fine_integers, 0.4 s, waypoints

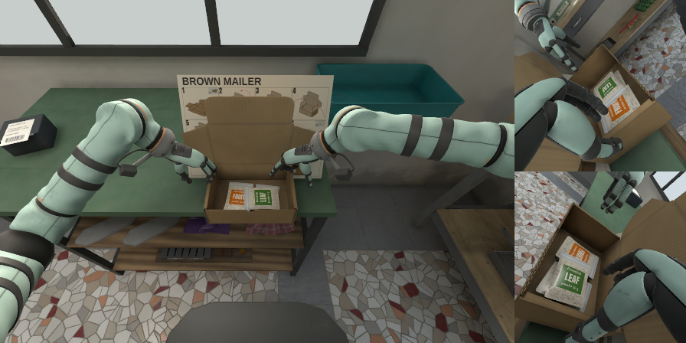R 446 -84 957, -5 3 -100, 31 95 2, 60, tips 13 -10 103, 13 89 104, 5 36 62. L 435 147 968, 0 0 -100, -7 100 0, 33, tips 13 -17 104, 18 -62 105, 3 -63 106. Base. Head 0 47. Camera 115 0 1408, 62 0 -79, 0 -100 0
44578,-8397,95745,-4883,-30454,-384,6017,1309,-1014,10339,1258,8878,10368,513,3647,6231,43471,14659,96766,1133,-31382,67,3308,1257,-1680,10424,1768,-6231,10539,332,-6263,10559,0,0,0,17,8216

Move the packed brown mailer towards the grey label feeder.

44646,-9661,95457,49,-31390,-48,6014,1313,-937,10382,1338,8831,10382,515,3664,6154,44439,12943,95529,147,-31396,60,3286,1310,-1658,10436,1765,-6238,10536,408,-6337,10480,1,3,0,-4,8207
